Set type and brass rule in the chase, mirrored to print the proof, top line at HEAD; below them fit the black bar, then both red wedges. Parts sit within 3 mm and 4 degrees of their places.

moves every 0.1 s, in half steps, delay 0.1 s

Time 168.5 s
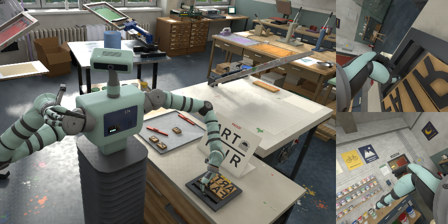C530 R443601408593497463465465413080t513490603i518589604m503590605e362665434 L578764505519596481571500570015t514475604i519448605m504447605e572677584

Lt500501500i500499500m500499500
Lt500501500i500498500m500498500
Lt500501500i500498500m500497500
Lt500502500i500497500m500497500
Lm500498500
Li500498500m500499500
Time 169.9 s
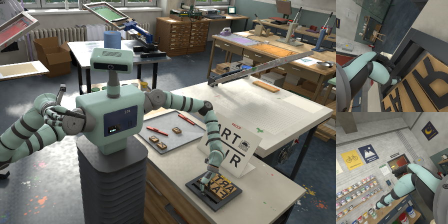C530 R443601408593497463465465413080t513490603i518589604m503590605e362665434 L578764505519596481572499570024t513479605i518443605m503443605e572677584

L496494499517512479500
L494492499519506478500
L493492497520502476500
L495492497520500476500
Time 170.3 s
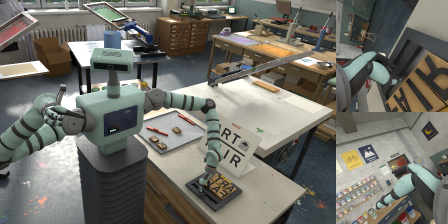C530 R443601408593497463465465413080t513490603i518589604m503590605e362665434 L577763505534594491574480564024t513479605i518443605m503443605e574671578

L496492499520500478500i500499500m500498501
L496492499520500478500e501468447
L498494500515500483500m500498501
L505496505
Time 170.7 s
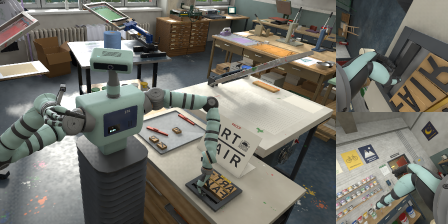C530 R443601407593497463464465413080t513490603i518589604m503590605e362665434 L577762505549587504569459559024t513479605i518442605m503443605e574662567

L510498512502500498500m500498501
L515498516
L515498516m500499500
L510498512m500501499
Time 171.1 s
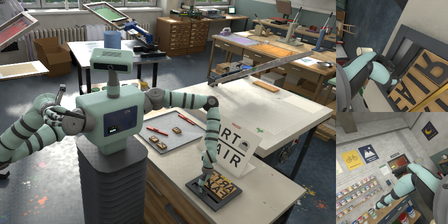C530 R443601408593497463465465413080t513490603i518589604m503590605e362665434 L580761507551586505569456558026t513479605i518442605m503441606e574661567

L508498509
L505498505
hold
hold
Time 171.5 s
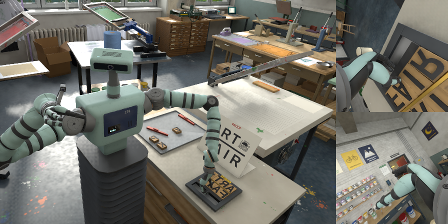C530 R443601407593497463465465413080t513490603i518589604m503590605e362665434 L581762508551586505569456558025t513480605i518442605m503442605e574661569

hold
L498492500
L496486499
L496478499
L494472503t500503500i500498500m500497500
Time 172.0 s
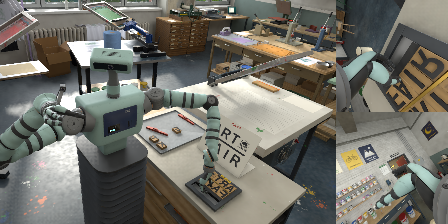C530 R443601408593497463465465413080t513490603i518589604m503590605e362665434 L581760508551586505568456558025t513480605i518442605m503442605e574660569

L486474515500502502500t500508500i500492500m500492500
L477480529501506504500t500513500i500486500m500486500
L471482554501512504500t500517500i500483500m500483500e497478543
Re498500500 L465484579501516506500t500519500i500482500m500482500e492472560
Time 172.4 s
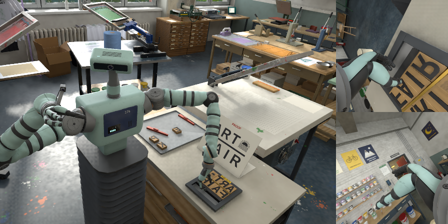C530 R443601407593497463465465413080t513490603i518589604m503590605e362665434 L577755512550587503571457556044t513488605i518432606m503432605e574655576

L464486594502520510500t500519499i500483499m500482500
L465486598502522510500t500514498i500488498m500487500
L467486599502520510500
L469490599504520509500i500497499
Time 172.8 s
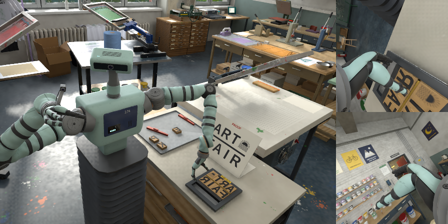C530 R443601408593497463465465413080t513490603i518589604m503590605e362665434 L571752530545589497580461545081t513508604i518413605m503413606e571651589

L471492599506522509500t500501500
L475492600506522511500
L475492600506522511500
L477494602506522509500
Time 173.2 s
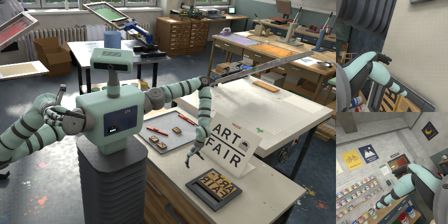C530 R443601408593497463465465413080t513490603i518589604m503590605e362665434 L563751554537593493590466528081t512511603i518410604m503411605e561645609

L481496601505522507500
L481496601506522509500
L483496600508522509500
L485496600507522507500
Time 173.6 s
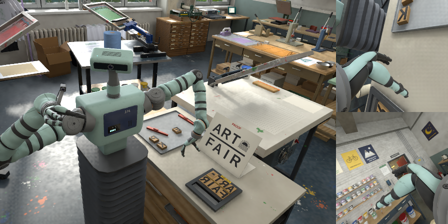C530 R443601408593497463465465413080t513490603i518589604m503590605e362665434 L559750576530595490595472511081t513511603i518410604m503411605e552641619

L487498600507522507500
L490500601509522506500
L490500601509522506500
L492498603509522506500
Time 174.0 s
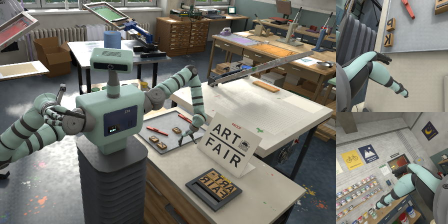C530 R443601408593497463465465413080t513490603i518589604m503590605e362665434 L556750595524597490597476496081t513511603i518410604m503411605e547638623

L492498603509522506500
L492500601509524506500
L492502601511524504500e505492493
L493502601511522504500e510496490
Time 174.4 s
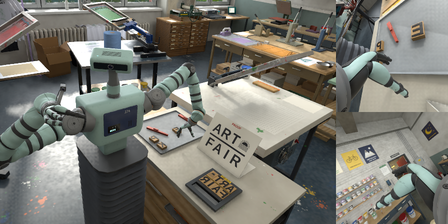C530 R443601408593497463465465413080t513490603i518589604m503590605e362665434 L554750618518598492596481478081t513511603i518410604m503411605e544636625

L495502600511522504500e512502490
L497502600511524504500e516506489
L500502602511524502500e520512488
L502504603511524502500e521518490
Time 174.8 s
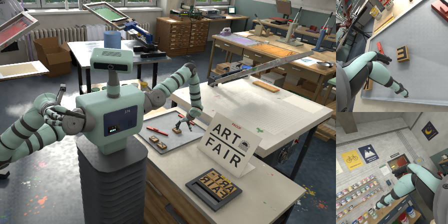C530 R443601408593497463465465413080t513490603i518589604m503590605e362665434 L552751640513599496591486460081t513511603i518410604m503411605e546636623

L502506603513524502500e525528490
L504504603513524502500
L506506603511524502500
L510508602512524500500
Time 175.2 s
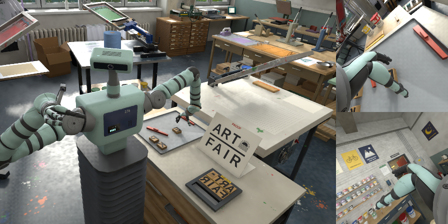C530 R443601408593497463465465413080t513490603i518589604m503590605e362665434 L553753663511599501582491444081t513511603i518410604m503411605e551642621

L510508604512524500500
L512510603512524500500
L516512599512524498500
L518512588510522498500
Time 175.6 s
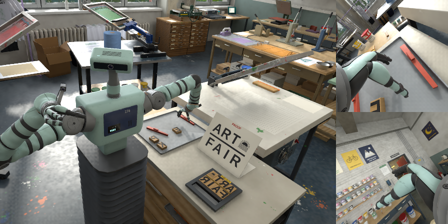C530 R443601408593497463465465413080t513490603i518589604m503590605e362665434 L555756685511599506571497430081t513511603i518410604m503411605e555654621

L517512564508516499500
L515512540506510497500
L507506519
hold
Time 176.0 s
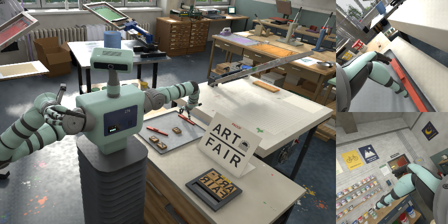C530 R443601408593497463465464413080t513490603i518589604m503590605e362665434 L559759700512599509562499422081t513511603i518410604m503411605e553666625

L500496500
hold
hold
hold
hold
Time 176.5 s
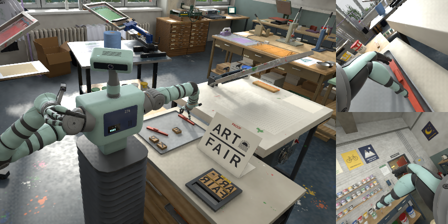C530 R443601408593497463465465413080t513490603i518589604m503590605e362665434 L559759700513599510562500421081t513511603i518410604m503411605e552666625

L502496498
hold
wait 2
Lm500501500
Li498500500m500512500
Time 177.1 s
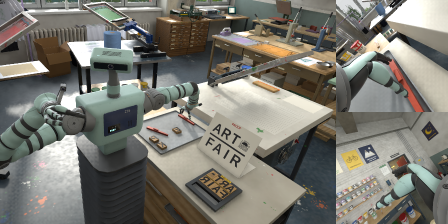C530 R443601408593497463465465413080t513490603i518589604m503590605e362665434 L560759700513599510562500421081t513511603i518410604m503411605e552666625

Li497500500m500535490
Li496501500m501547470
Lm502539460
Li498501500m502519468
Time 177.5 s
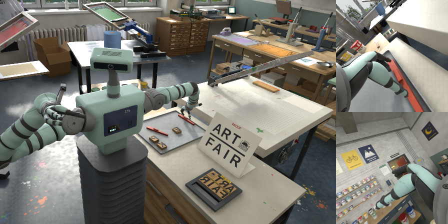C530 R443601408593497463465465413080t513490603i518589604m503590605e362665434 L560759700513599510562500421066t513511603i514411604m504453587e552666625

hold
Lm500501494
hold
L498498500t500495501i499509499
L496498503502500500500t500491500i499516491
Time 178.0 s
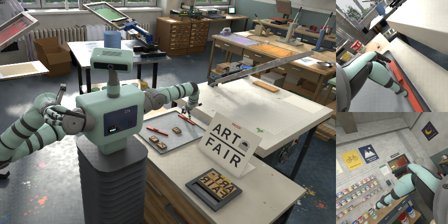C530 R443601408593497463465465413080t513490603i518589604m503590605e362665434 L560759700513599510562500421061t513511603i513412604m505463563e552666625

L496498503t500488496i500516488
L498500500t500487489
L498500500t500489487i500503494
Lt500495497i500502499
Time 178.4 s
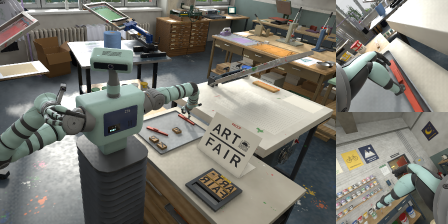C530 R443601408593497463465465413080t513490603i518589604m503590605e362665434 L559760701513599511562500421038t513497600i513430594m505464563e552667625

L500500498t500501500i500500499
L500500498t500499498
L498500500t500497498i501503499m500500499
L498500500t500493498i501506499m500500497
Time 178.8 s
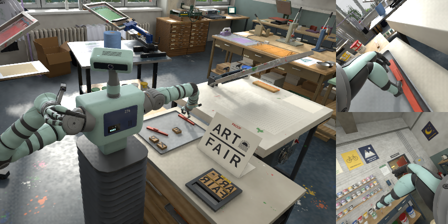C530 R443601408593497463465465413080t513490603i518589604m503590605e362665434 L559760701513599511562500421034t513493595i513431592m505464563e552668625

Lt500500498i500499500m501500500
L500500498m500500501
L500502498
L498504498t499501499
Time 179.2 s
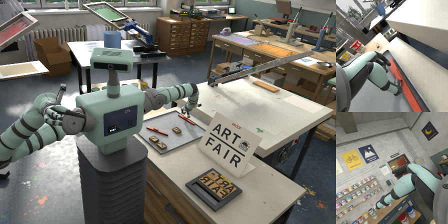C530 R443601408593497463465465413080t513490603i518589604m503590605e362665434 L559761701513599511562500421030t513490592i513432591m505464562e552668625

L498510500
L500518500
L500520498t501495499i501506500
L500512498t502489499i501511500
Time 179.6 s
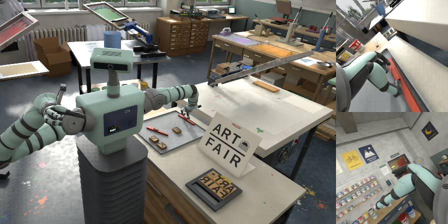C530 R443601408593497463465465413080t513490603i518589604m503590605e362665434 L559765701513599511562500421032t512491591i513430591m505463562e551673625

L500506500t501496500i500502500
Lt500496500i500503499m500500498
Lt500495499i501505498m500500497
Lt500494499i501507498
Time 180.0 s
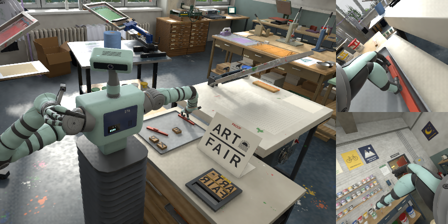C530 R443601408593497463465465413080t513490603i518589604m503590605e362665434 L559766701513599511562500421024t514485590i513435591m505463562e551674625

L498500500t500493499i501508498m500500497
hold
Lm500500497
L500494498t500493499
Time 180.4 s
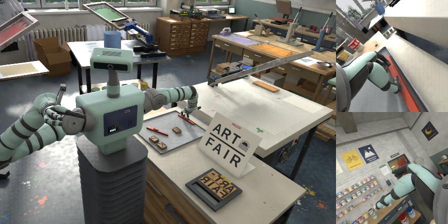C530 R443601408593497463465465413080t513490603i518589604m503590605e362665434 L559766701514599511562500421022t514485590i514437591m505463558e551674625

L500486498m500500497
L500472500
L500456500
L495452493m500500498
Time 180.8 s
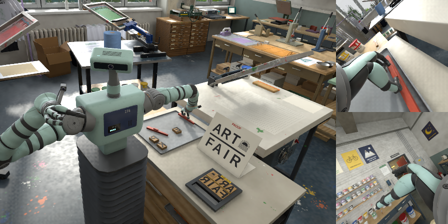C530 R443601408593497463465465413080t513490603i518589604m503590605e362665434 L559763701514598511561500421022t513484591i514437591m505463555e552671625

L486460478498500500500
L482468454494500499500
L477470429490500500500m500499499
L478472410487500498500
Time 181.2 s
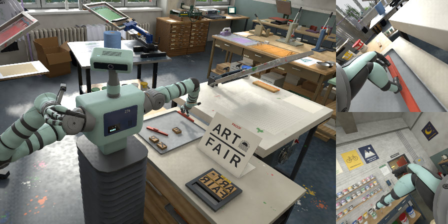C530 R443601408593497463464465414080t513490603i518589604m503590605e362665434 L556755694514599508561498421022t513484591i514437591m505463553e554659623

L480474400487498498500
L482474398487498498500
L484476397486500499500e473430497
L486480397486500499500
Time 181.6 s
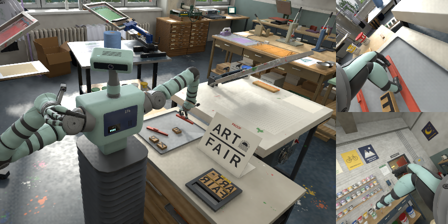C530 R443601408593497463464465413080t513490603i518589604m503590605e362665434 L552749669516599498561488422023t513484591i514437591m505462553e549637621

L490482396487500498500
L494484396489500498500
L494486397489500498500
L496490399489500498500
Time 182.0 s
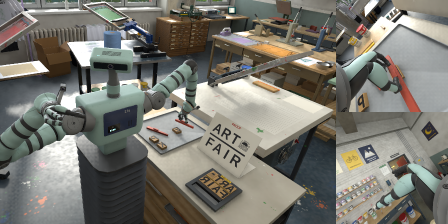C530 R443601408593497463464465413080t513490603i518589604m503590605e362665434 L550746649518598492561482423023t513484591i514437591m505462553e546630619

L496492399490500500500
L498492399492500499500
L503492400494500499500
L505494402
